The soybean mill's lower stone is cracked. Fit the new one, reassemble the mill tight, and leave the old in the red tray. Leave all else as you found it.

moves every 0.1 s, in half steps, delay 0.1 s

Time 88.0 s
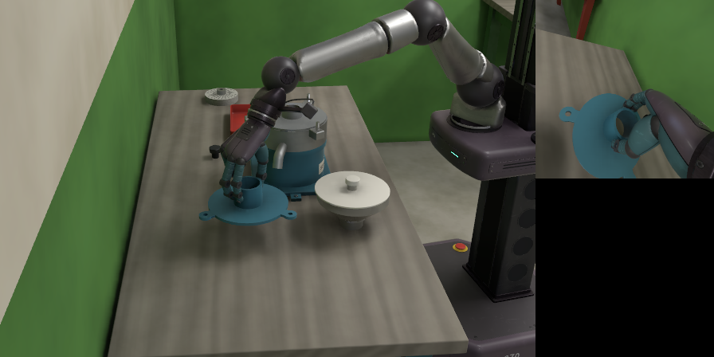C528 R491673551500600500433500426051t515513624i523579625m505579625r490543556l478541551e584603613

R502570500
R502536502500498500500
R502514502
hold
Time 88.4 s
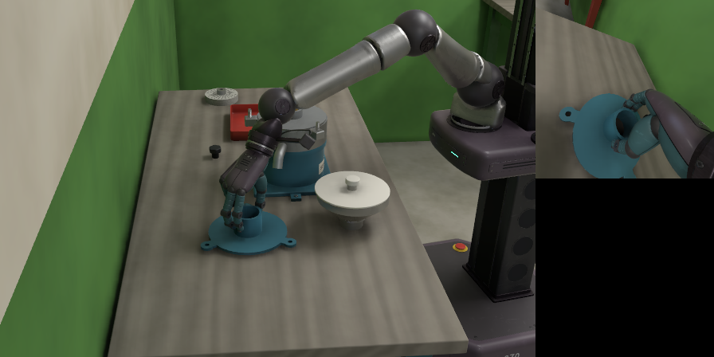C528 R490687550500600500436500423051t515513624i523579625m505579625r490543556l478541551e580608612

hold
R502498502t501519497i499490499m501490498
Rt500499500i500499500m500499500
R502496504t500498500i500502500m500502500
R502492504t500497500i500504500m499504500
R502474504t500491500i500510500m500510500r500499502l500499502
R500454504t500489500i500513500m500513500r500497503l501498503
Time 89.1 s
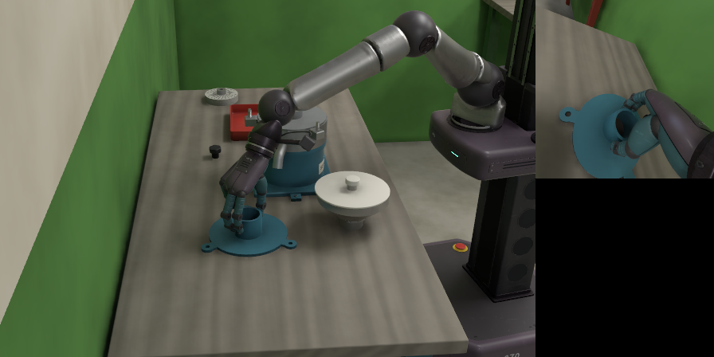C528 R490687550500600500436500423057t515510624i524581626m505582626r490543556l478541551e580608612

R502426506500504502500t500493500i500508500m501507500r500498506l501499505
R507408514500508500500t500499500i500502500r500499504
R515392531498514500500l500500502
R523388555500518500500r500500502l500500502
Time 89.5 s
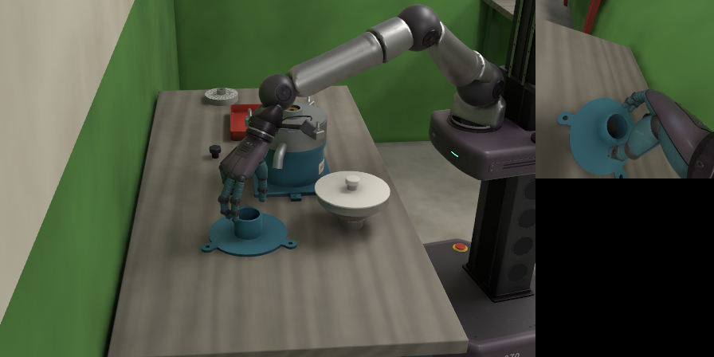C528 R491677550500600500435500424077t515501625i524592626m506592626r490540562l479539556e583604613

R532394577500522500500r500500502
R538404592500524500500r500500502l500500502e572426533
R545418602500526500500r500500502l500500502
R547428610500528500500r500500502
